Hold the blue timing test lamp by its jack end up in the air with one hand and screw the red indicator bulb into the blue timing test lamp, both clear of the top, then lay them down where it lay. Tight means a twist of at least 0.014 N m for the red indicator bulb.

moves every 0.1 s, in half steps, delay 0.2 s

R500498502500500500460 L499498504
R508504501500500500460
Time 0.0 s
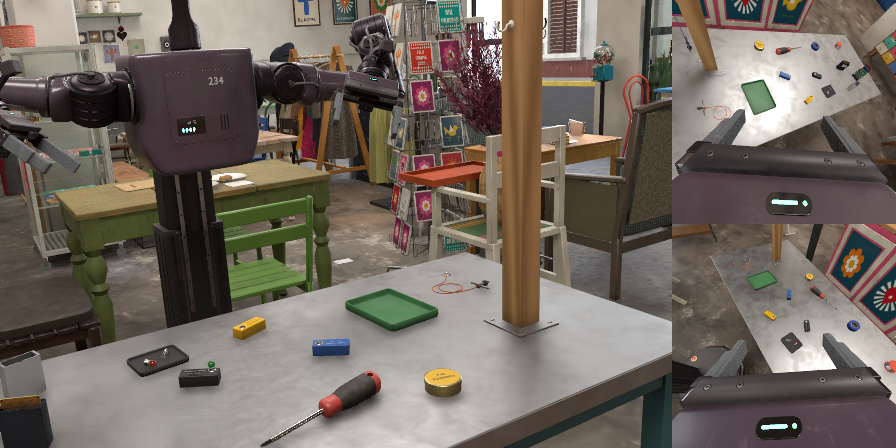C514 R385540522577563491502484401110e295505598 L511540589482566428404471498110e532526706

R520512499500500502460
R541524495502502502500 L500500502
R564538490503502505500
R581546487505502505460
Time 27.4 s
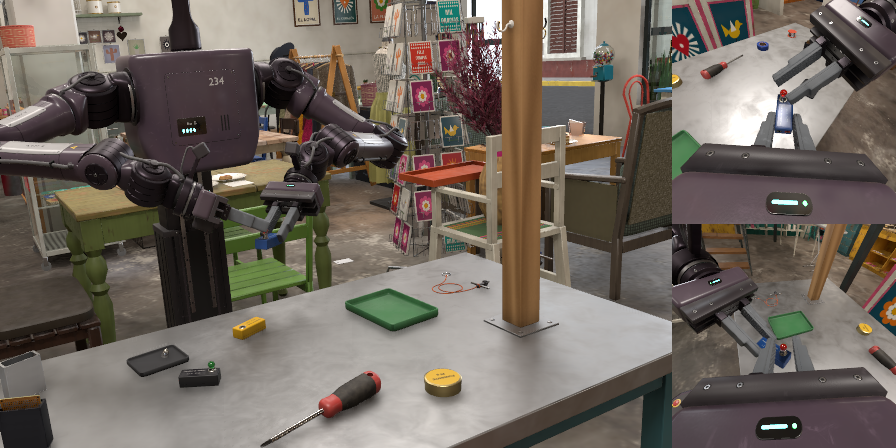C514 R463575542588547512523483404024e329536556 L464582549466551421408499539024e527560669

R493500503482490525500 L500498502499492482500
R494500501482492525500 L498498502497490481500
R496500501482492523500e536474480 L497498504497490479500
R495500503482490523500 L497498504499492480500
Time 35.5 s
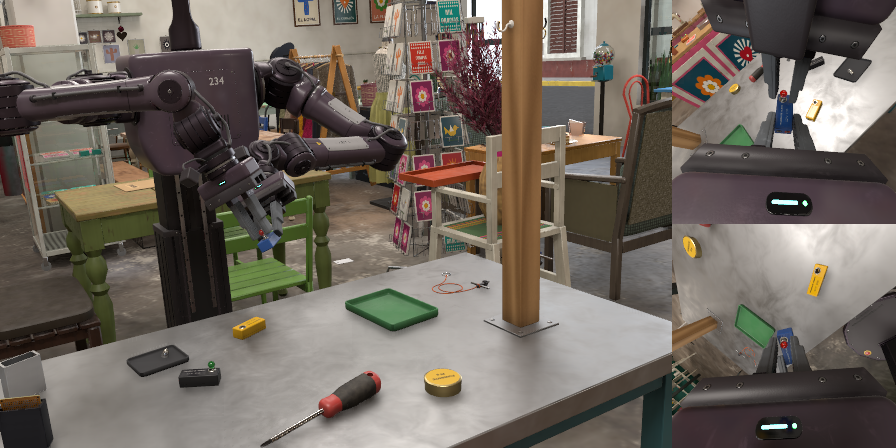C514 R461579542544589495414544525018e356513544 L463582549510553416413545518024e525559655

R498498502450402506500
R500498502450402506500
R500498502452402506500e502472502
R500500502452402506500
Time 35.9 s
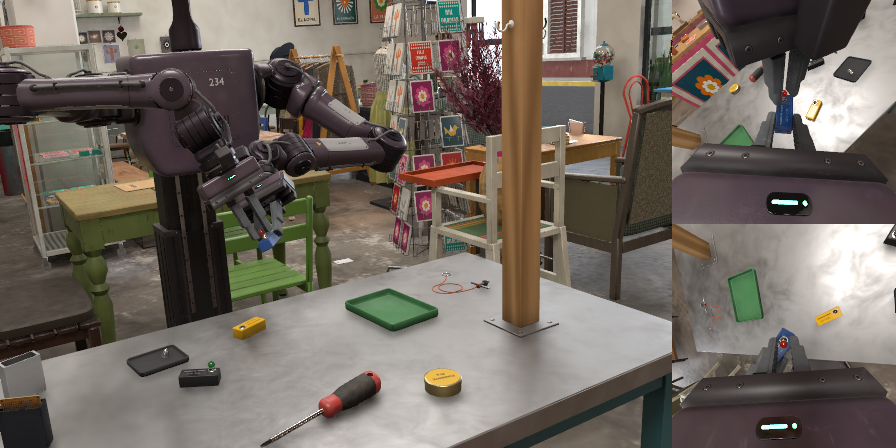C514 R461579542544590495423534446018e356509545 L463582549510553416413545518024e525560655

R500498502452402506500
R497500504452402506500
R500498502453402504500
R500498502451402504500
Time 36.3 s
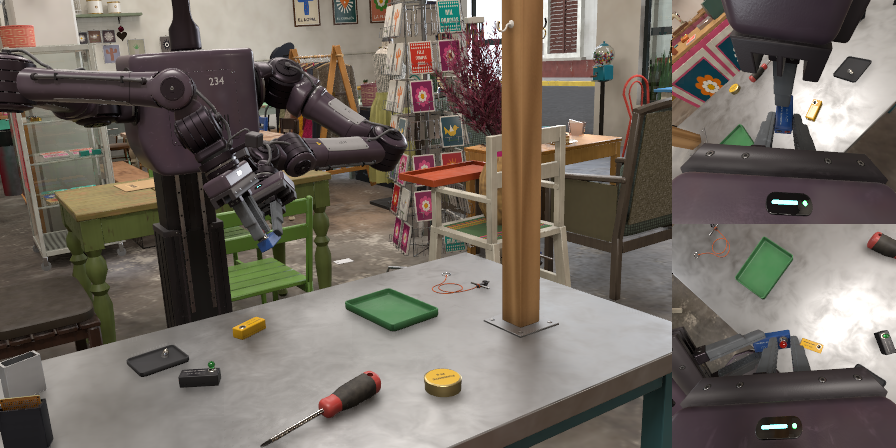C514 R461579542544590495483503402018e357504545 L463582549510553416413545518024e525559655

R500498502455408505497e507474505
R497498504471442503500
R500498502489480502500
hold
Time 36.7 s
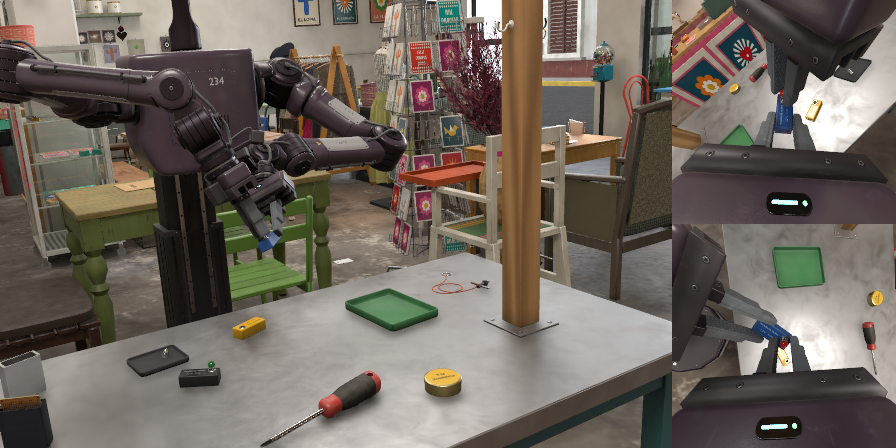C514 R461579542544589495552470420018e357499546 L463582549510553416413545518024e525559655

hold
R498498502500500500497
hold
R499498504500500500497
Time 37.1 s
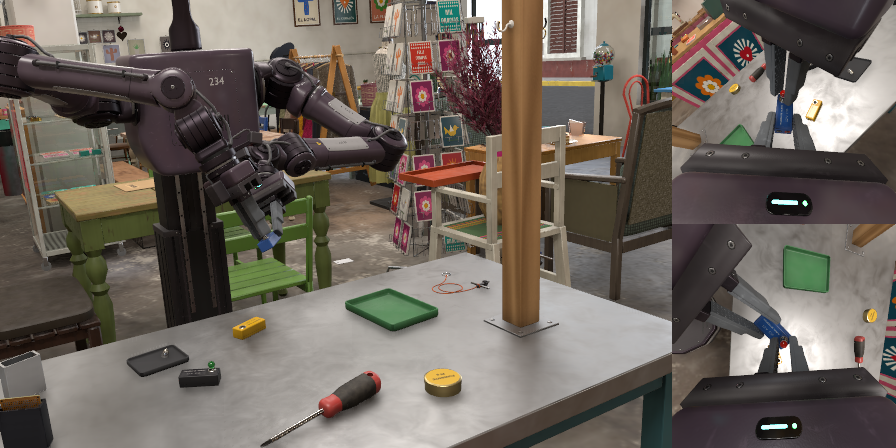C514 R461579542544590495559467427015e358498547 L463582549510553416413545518024e525559655

hold
hold
R500498502504508499500
R500498502521542497500
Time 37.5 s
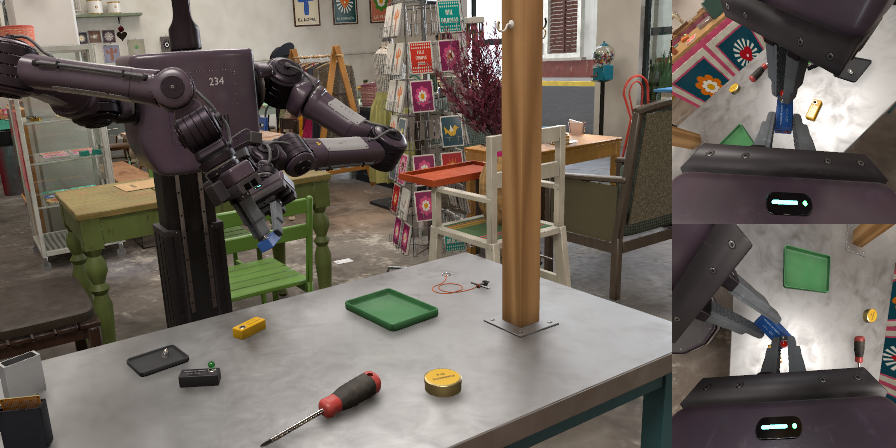C514 R461579542544590495559467427010e358498547 L463582549510553416413545518024e525559655

R500500502539578494500
R500500502546594493500
R498498502548598494500
R500498502550598494500e501518496
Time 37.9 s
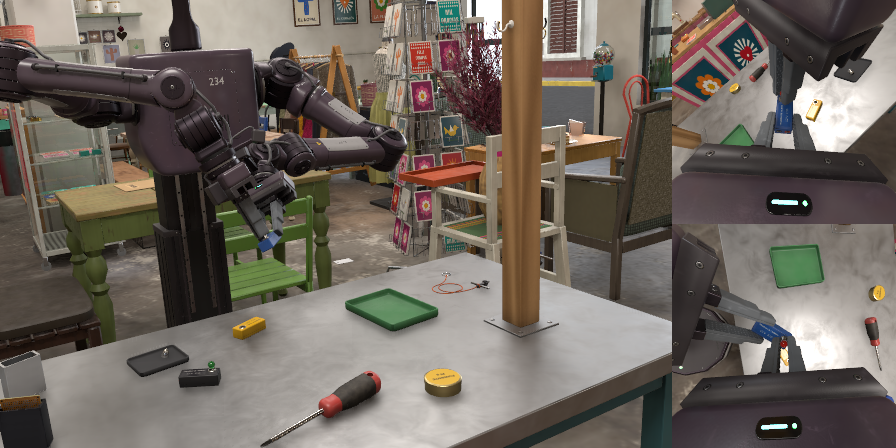C514 R461579542544590495524483405010e357502546 L463582549510553416413545518024e525559655

R500500502550598494500
R500498502547598496500
R500498502547598496500
R500498502548598494500
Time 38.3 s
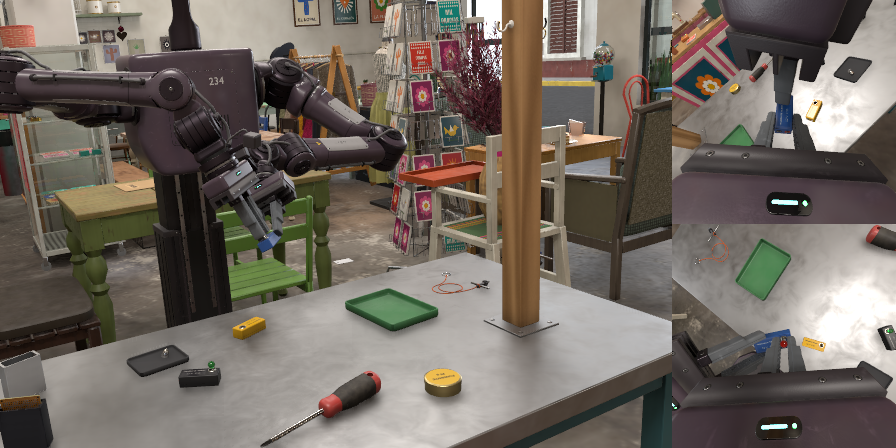C514 R461579542544590495461515409010e356506545 L463582549510553416413545518024e525559655

R498500502548600494500
R498500502548598494500e502518498
R500498500548598494500
R500498502547598496500
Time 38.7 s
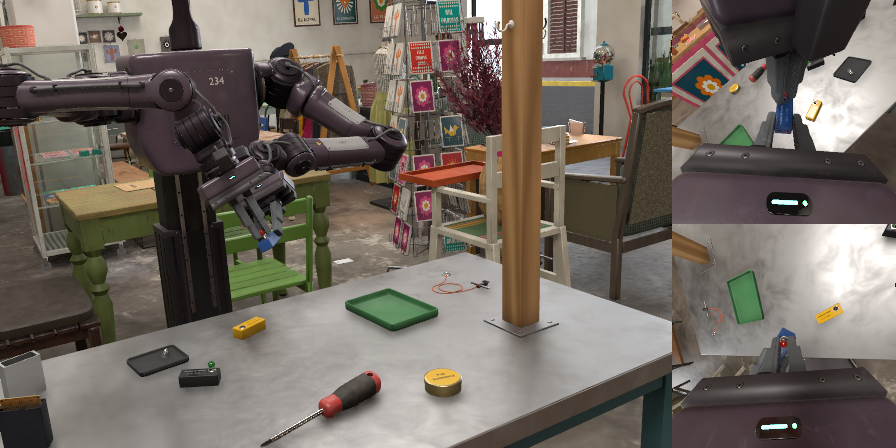C514 R461579542544590495414541470010e356511544 L463582549510553416413545518024e525559655

R498500502547598496500
R498500502548598494500
R498500502550598494500e503516496
R498498502550598494500
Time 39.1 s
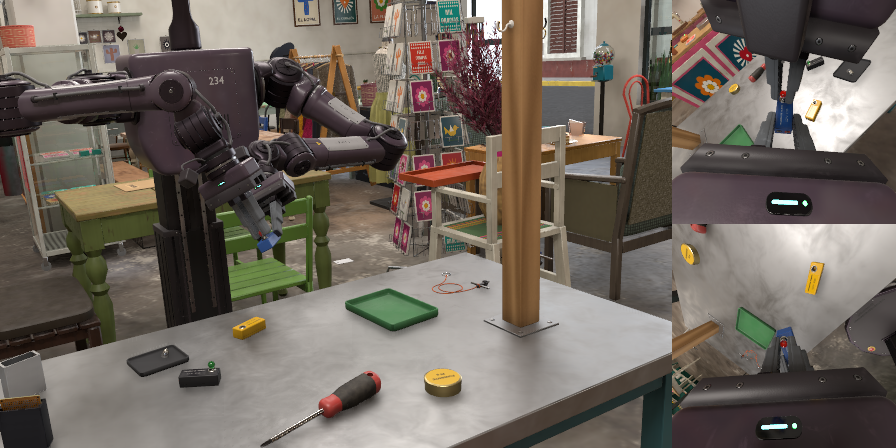C514 R461579542544590495423541550010e356516544 L463582549510553416413545518024e525559655

R498498502547598496500
R500500502547598496500
R500500502550598494500
R498500502550598494500e502512500
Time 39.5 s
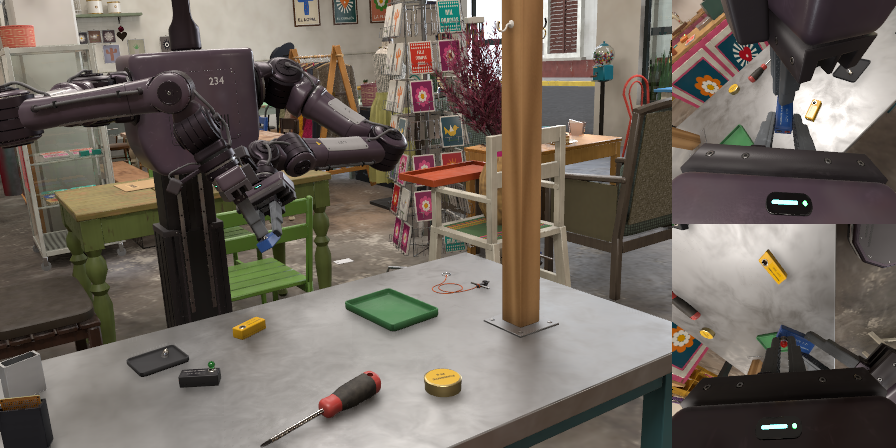C514 R461579542545589495483514598010e356520544 L463582549509553416413545519024e525559655

R498500502549598496500
R498498502547598496500
R499498504543590495508
R499500504527556496500
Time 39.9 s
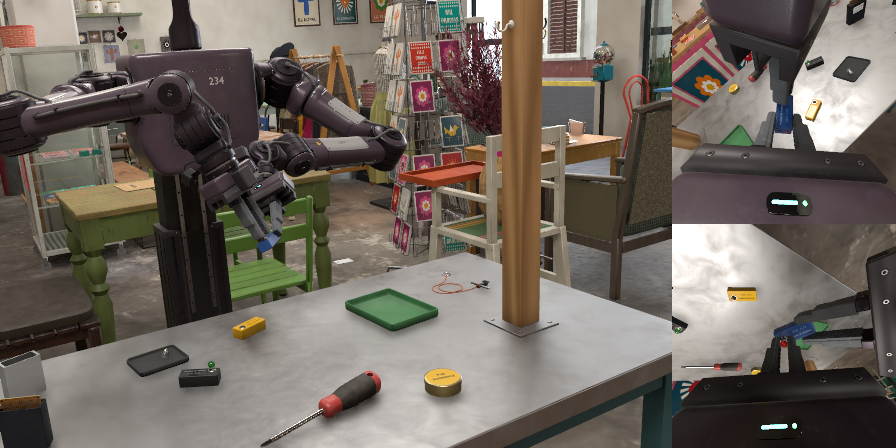C514 R461579542544590495561474575010e357524544 L463582549510553416413545519024e525559655

R497500504511520498500
R498498502
hold
hold
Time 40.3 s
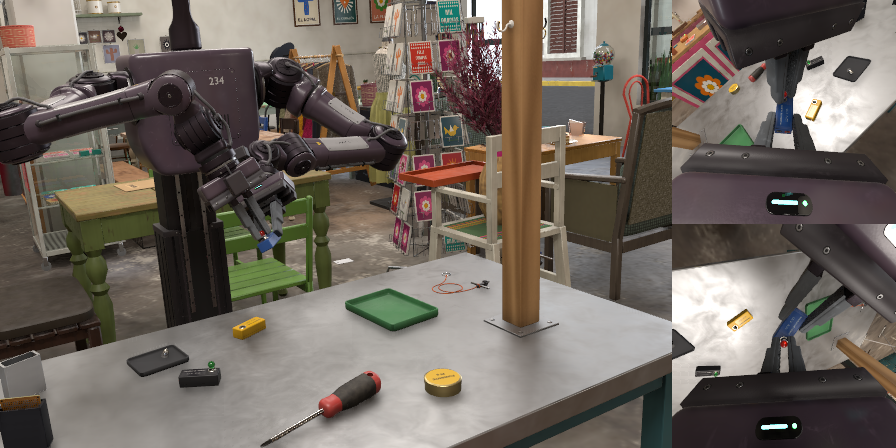C514 R461579542545589495581462544018e357526545 L463582549510553416413545518024e525559655

hold
hold
R499498504479458503500
R499498504459418505500
R500498502452404506500e498478498
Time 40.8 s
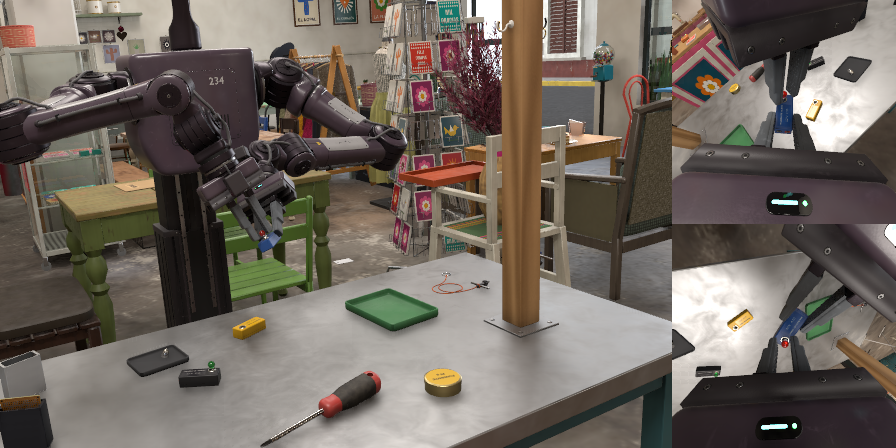C514 R461579542545589495581462545018e357526545 L463582549510553416413545518024e525559655

R500500502452402506500
R500498502452402506500
R500498502450402506500
R498498502450402506500e498478500
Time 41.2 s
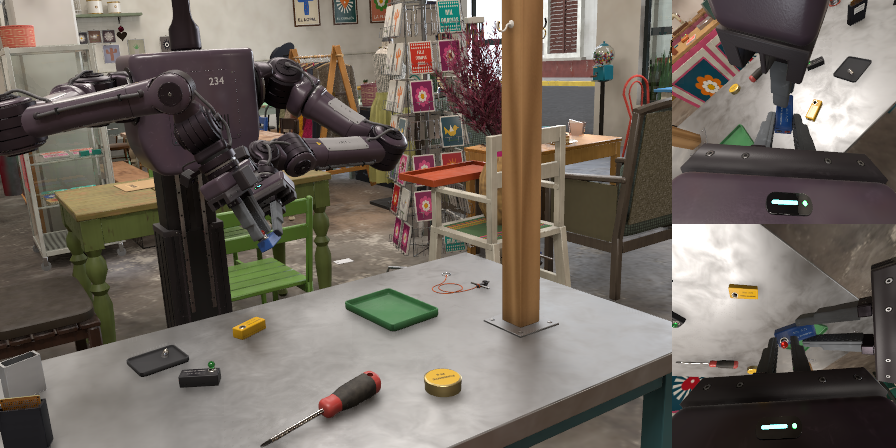C514 R461579542544590495533489594018e357522544 L463582549510553416413545518024e525559655

R497498504452402506500
R500498502452402506500
R500500502453402504500
R500498502453402504500
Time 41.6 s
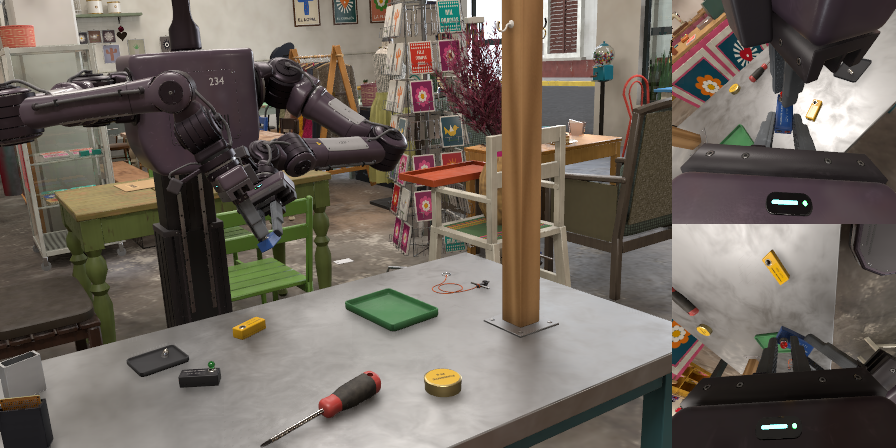C514 R461579542544590495461524589018e357518544 L463582549510553416413545518024e525559655

R499498504450402506500e500474500
R499498504450402506500
R500498502450402506500
R500498502452402506500
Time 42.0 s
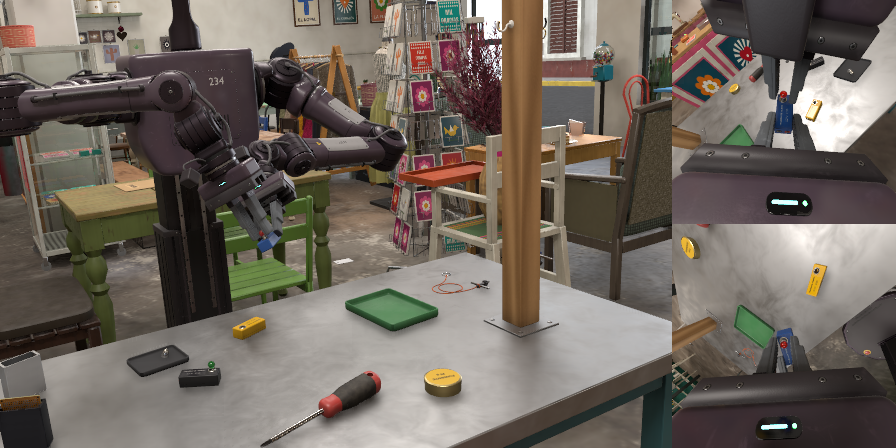C514 R461579542544590495414544526018e356514544 L463582549510553416413545518024e525559655

R500498502452402506500
R500498502453402504500e502476502
R497500504453402504500
R500498502450402506500
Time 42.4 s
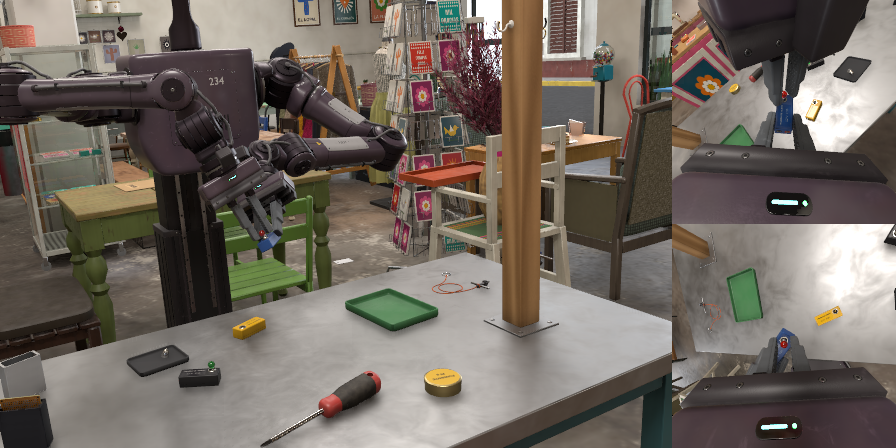C514 R461579542544590495423534446018e357509545 L463582549510553416413545518024e525559655

R500498502450402506500
R500498502452400506500
R500498502452402506500e503472505
R500498502453402504500
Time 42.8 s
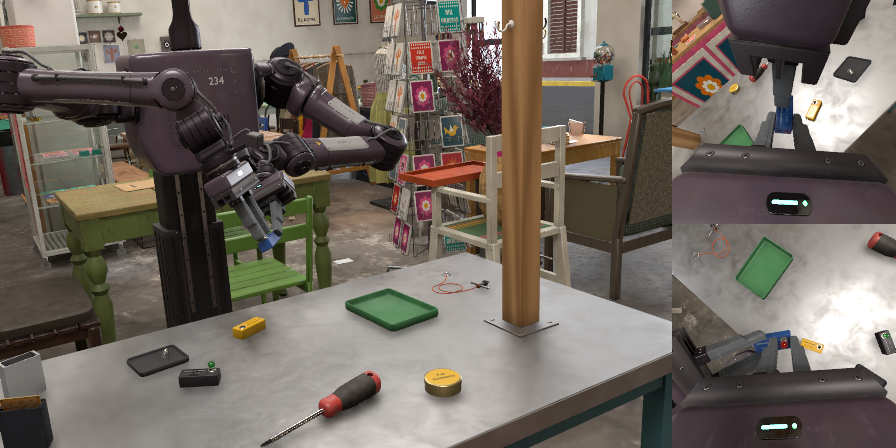C514 R461579542544590494483502402018e357504545 L463582549510553416413545518024e525559655

R499498504455408505497
R497498504471444503500
R498498502490480500500
R500500500500496500497
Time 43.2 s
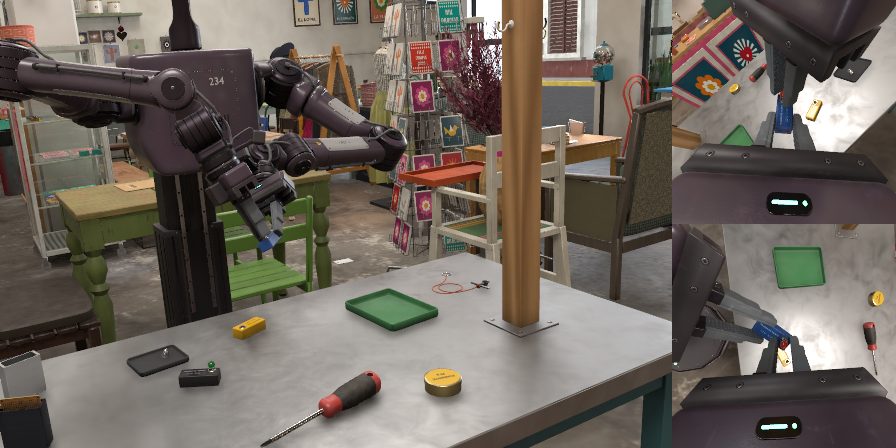C514 R461579542544590495552470420018e358499546 L463582549510553416413545518024e525559655

R500500502
R500498502500502500497
hold
hold
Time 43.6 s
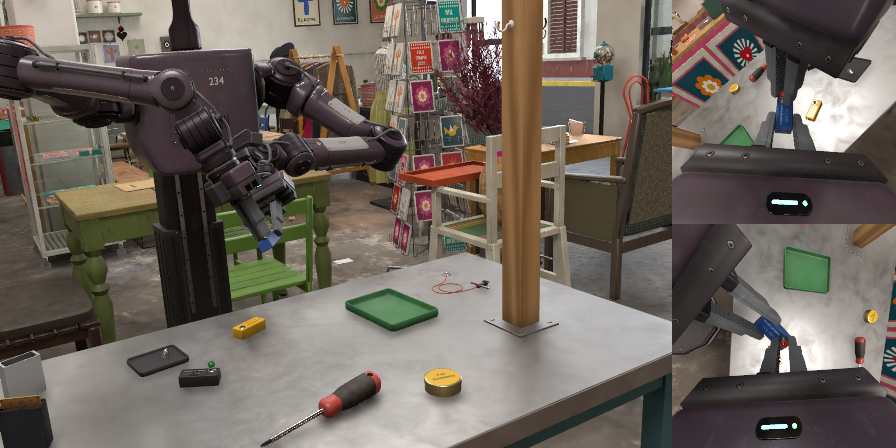C514 R461579542544590495559467427012e358499546 L463582549510553416413545518024e525559655

R498498502502506500500
R500498502521542497500
R500500502539580494500
R498500502545594495500
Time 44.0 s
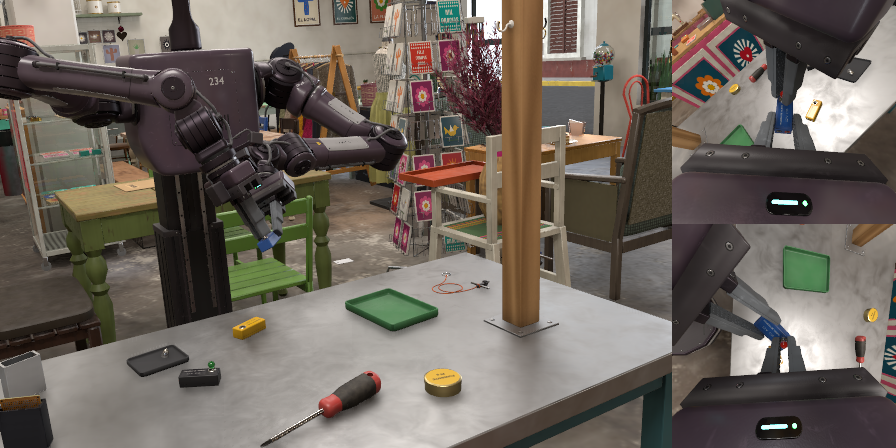C514 R461579542544590495558467425010e358499546 L463582549510553416413545518024e525559655

R498498502547596496500e503518496
R499498504548598494500
R499500504548600494500
R497498504548598494500
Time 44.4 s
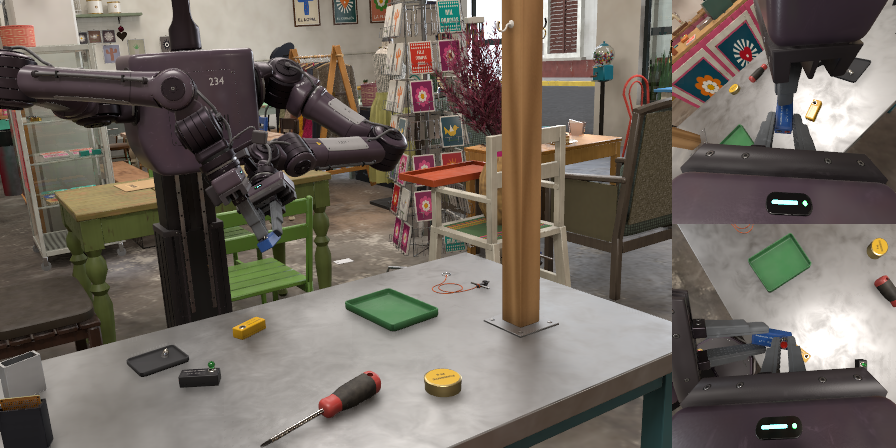C514 R461579542544590495497496400010e357503545 L463582549510553416413545518024e525559655

R498498502548598494500
R500500502549598496500e503516496
R500500502549598496500
R499498504547598496500
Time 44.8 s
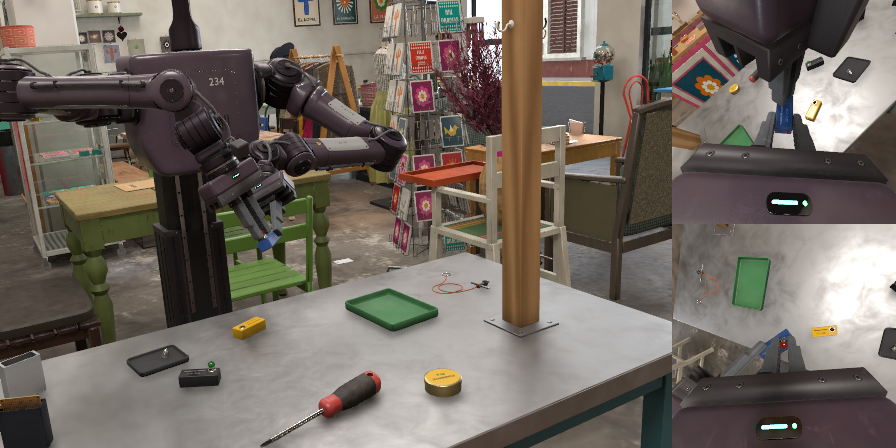C514 R461579542544589495431530434010e356509545 L463582549509553416413545518024e525559655

R497500504548598494500
R499498504548598494500
R498498502549598496500e506516499
R500498502549598496500
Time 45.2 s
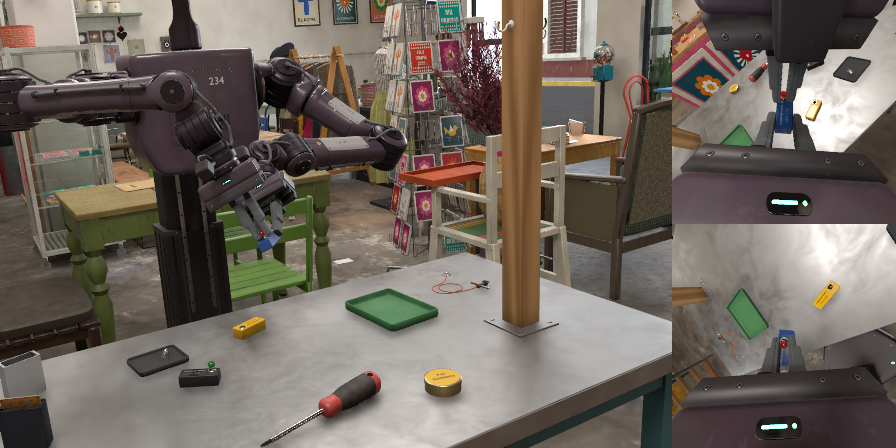C514 R461579542544589495413544521010e356515544 L463582549509553416413545519024e525559655

R499498504548598494500
R499498504548598494500
R497498504550598494500e508516499
R500498502550598494500
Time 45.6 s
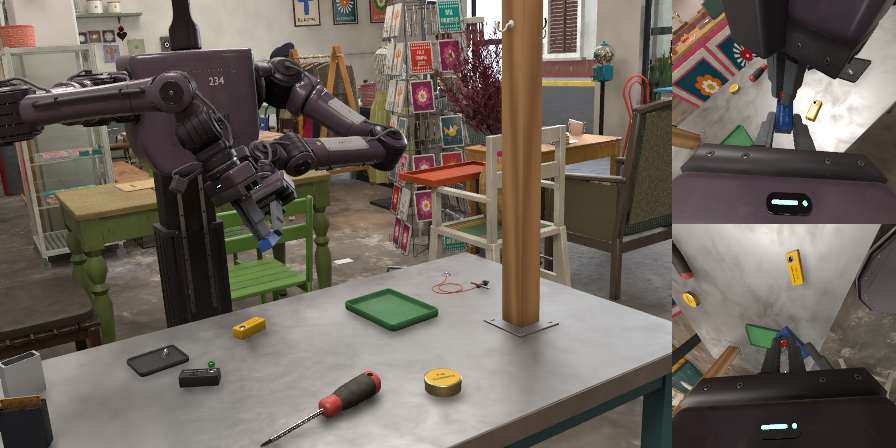C514 R461579542544589495457526586010e357519544 L463582549510553416413545518024e525559655

R500498502547598496500
R500500502547598496500
R500498502550598494500e504516501
R497498504550598494500
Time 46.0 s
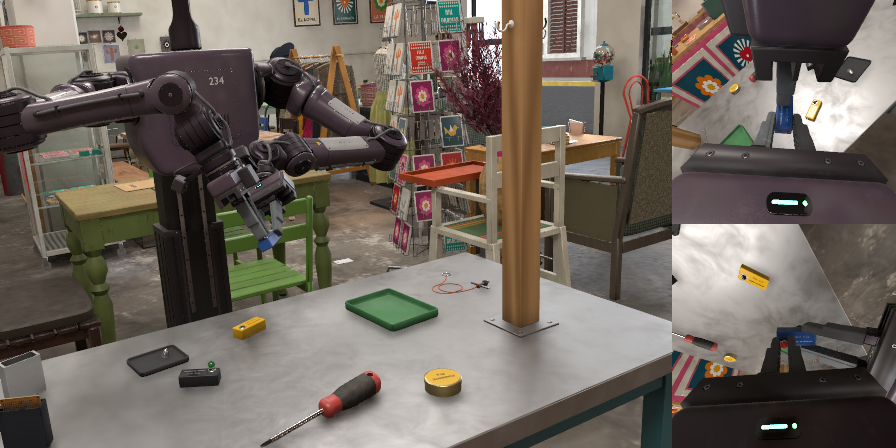C514 R461579542544590495520496598010e357522544 L463582549510553416413545518024e525559655

R497498504545592495508
R500498502527556496500
R500498502509518497500
hold
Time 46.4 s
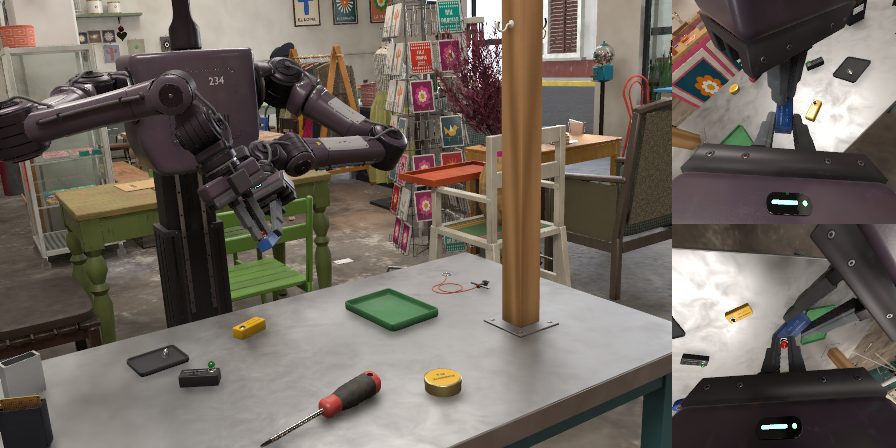C514 R461579542544590495578465552010e358526545 L463582549510553416413545518024e525559655

R497498504500500500500
hold
R500500502
hold
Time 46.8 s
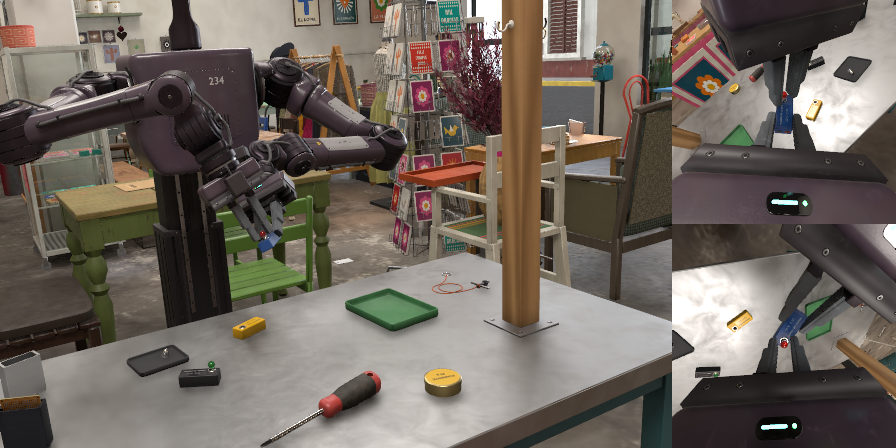C514 R461579542544589495581462544018e357526545 L463582549510553416413545518024e525559655

hold
R500498502479458503500
R500498502459418505500e498480498
R498498502452404506500
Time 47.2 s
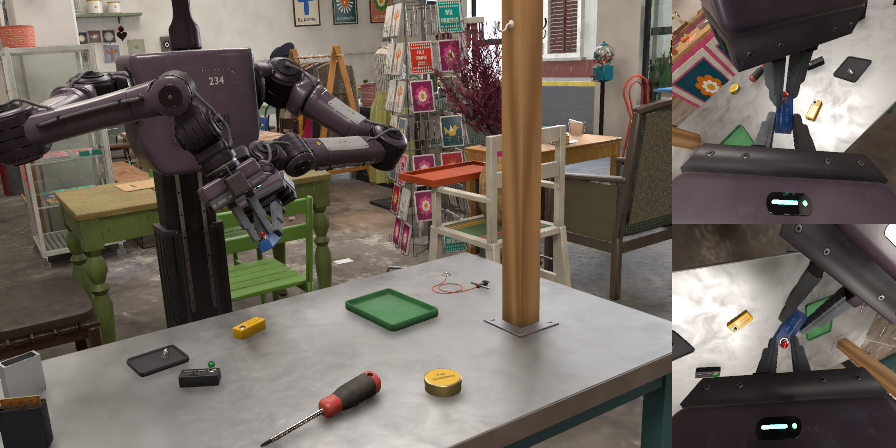C514 R461579542544589495579463548018e358527545 L463582549510553416413545518024e525559655

R497498504452402506500
R499498504452400506500
R500498502451402504500
R500498502451402504500e502478498
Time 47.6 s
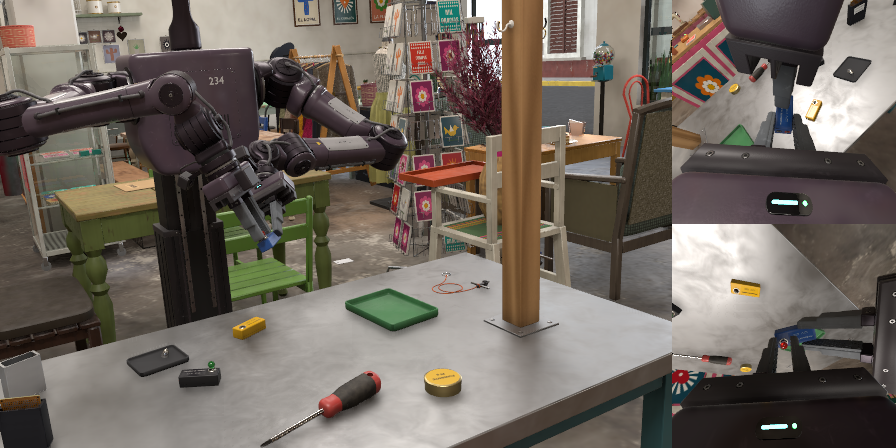C514 R461579542544590495515498599018e357522544 L463582549510553416413545518024e525559655

R500498502452402506500
R500498502452402506500
R500498502451402504500
R498498502451402504500
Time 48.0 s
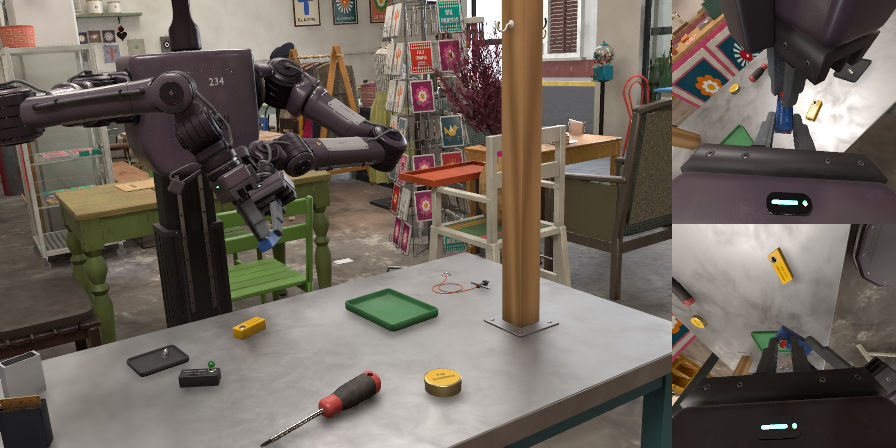C514 R461579542544590496445531577018e357517544 L463582549510553416413545518024e525559655

R498500502452402506500e500474500
R500498502452402506500
R500498502450402506500
R499498504451402504500
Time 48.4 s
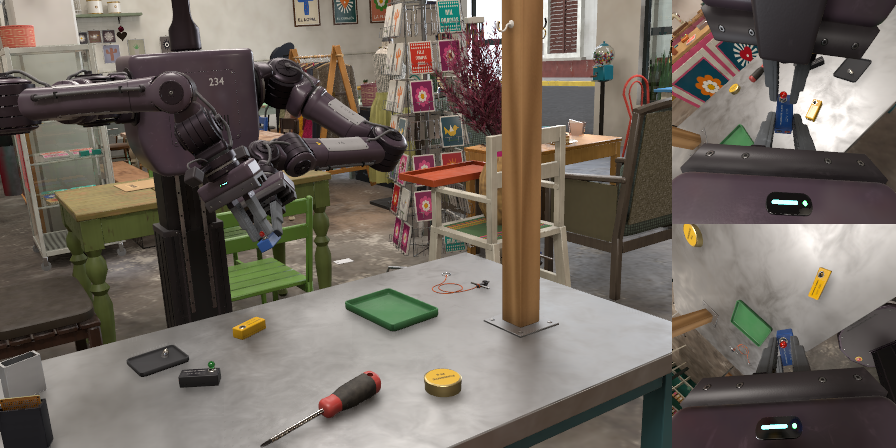C514 R461579542544590496412544515018e356514544 L463582549510553416413545518024e525559655

R499498504453402504500
R498498502452402506500e506476501
R498500502450402506500 Le498498500
R500498502451402504500
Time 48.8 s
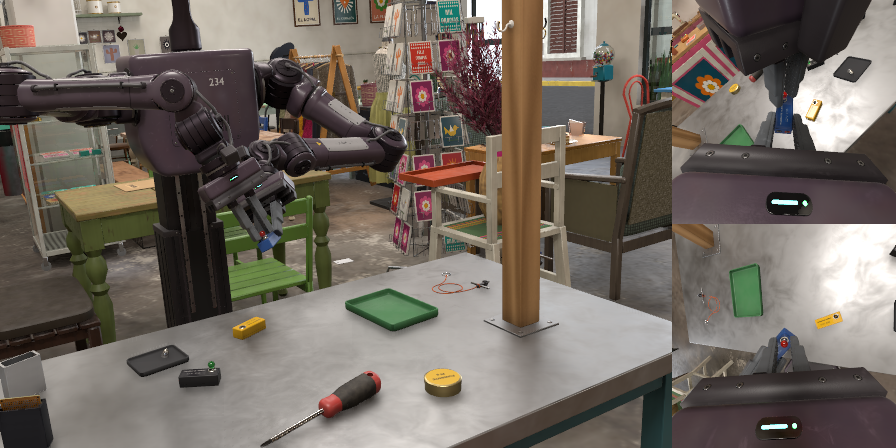C514 R461579542544590495429532438018e357510545 L463582549510553416413545518024e525560655

R500498502453402504500
R500498502452402506500e506474503
R500498502452402506500
R500498502451402504500
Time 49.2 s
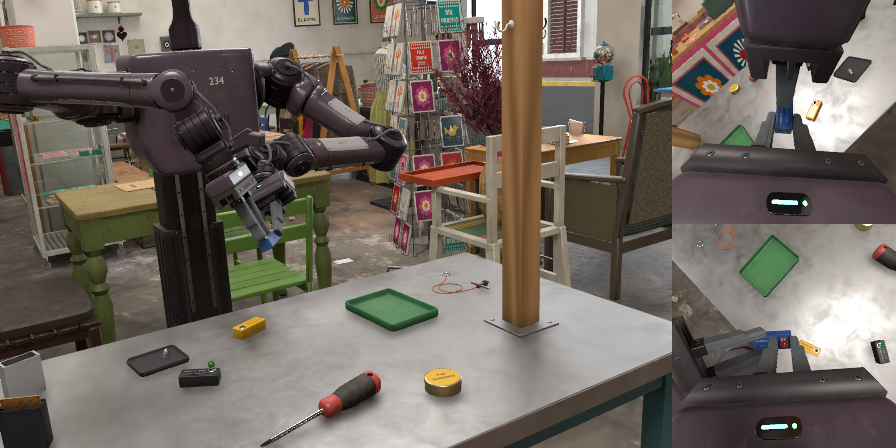C514 R461579542544590495492498400018e357505545 L463582549510553416413545518024e525559655

R500498502455408505497
R497498504473444504500
R498498502490480500500
R500500502498496500497
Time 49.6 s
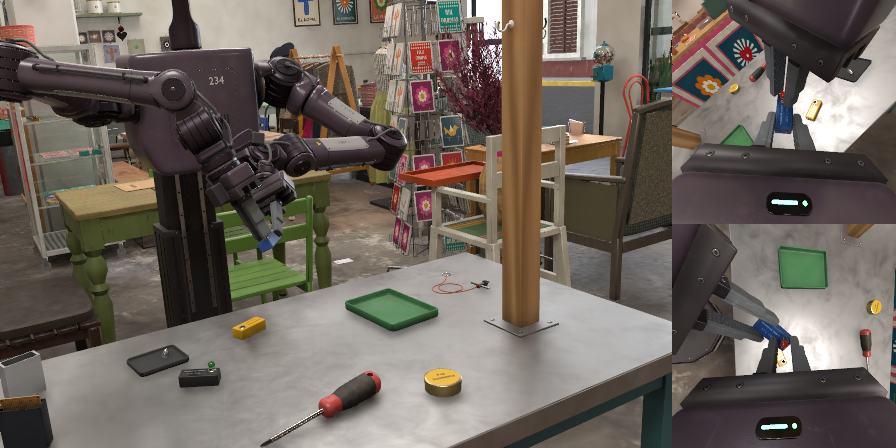C514 R461579542544590495558467425015e358499546 L463582549510553416413545518024e525559655

hold
R500498502500502500497
hold
R497498504
